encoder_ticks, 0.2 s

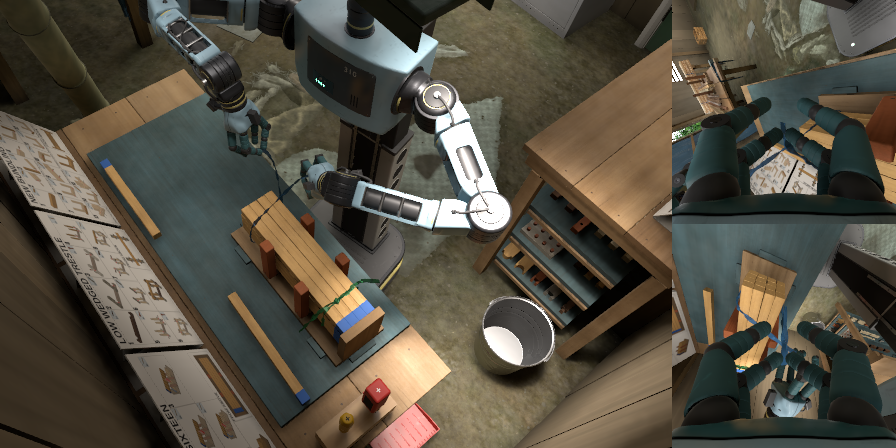R joints 103 51 -88 129 109 -77 -111, 340 -75 338, -5 30 -95, -99 -15 0, 26, tips 19 -21 131, 19 21 131, -19 9 127, -19 -9 128. L joints 73 62 -85 133 -66 59 117, 278 48 266, -31 -64 -70, 41 58 -71, 26, tips 18 21 131, 19 -21 131, -19 -8 127, -19 8 128. Torso joints 831. Base. Camera 899 541 1414, -42 -27 -87, -62 79 5
3215,2633,1041,3517,3292,1169,790,26,19,-21,131,19,21,131,-19,9,127,-19,-9,128,2879,2757,1084,3561,1295,2716,3380,26,18,21,131,19,-21,131,-19,-8,127,-19,8,128,831,0,0,2048

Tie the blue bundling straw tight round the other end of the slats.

3192,2606,1043,3469,3307,1184,761,26,19,-21,131,19,21,131,-19,4,125,-19,-3,125,2879,2766,1078,3582,1281,2702,3419,25,18,21,131,19,-21,131,-19,4,121,-19,-4,121,831,0,0,2048
